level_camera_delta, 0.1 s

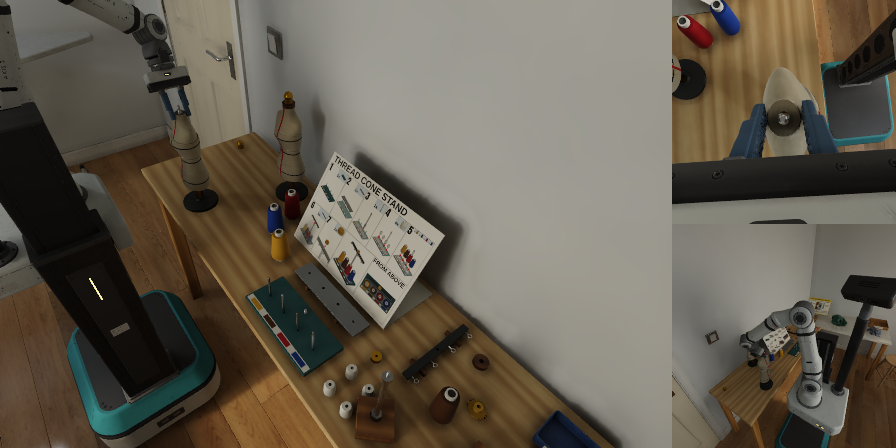R -420 589 1051, 29 87 -40, -81 0 -59, 34. Base. Camera 919, 3 69 72, 100 -5 0

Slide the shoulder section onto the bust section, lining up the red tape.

R500501500500500500518 B500500500
